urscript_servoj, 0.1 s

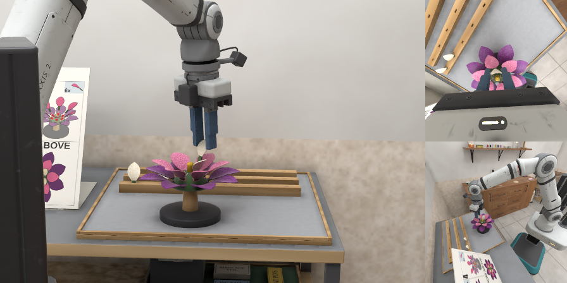R joints 47 29 85 -1 62 22, 462 -437 154, 3 -7 -100, -93 -37 0, 25. Torso joints 411. Camera -757 -1 464, 91 -34 -23, -34 -94 1
servoj([0.8183, 0.5008, 1.4914, -0.0258, 1.0787, 0.3808])
rq_move(196)
set_torso([0.411])

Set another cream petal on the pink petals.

servoj([0.8200, 0.5029, 1.4882, -0.0198, 1.0805, 0.3769])
rq_move(205)
